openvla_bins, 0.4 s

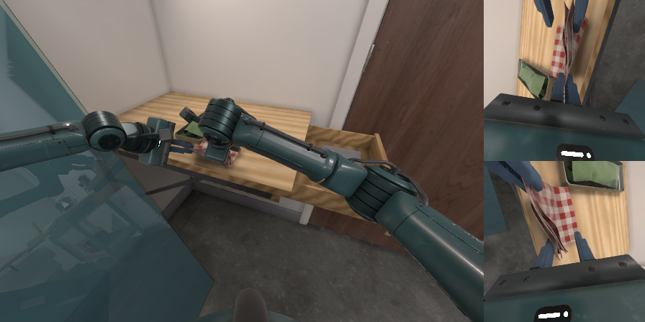R -53 -36 530, -8 16 98, 28 -94 17, 39. L -155 -36 541, 53 10 84, -23 97 3, 4. Base. Head 2 38. Camera 1180, 0 -79 -61

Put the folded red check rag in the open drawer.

129 128 129 113 124 134 90 128 128 128 128 128 128 9 128 128 128 128 128
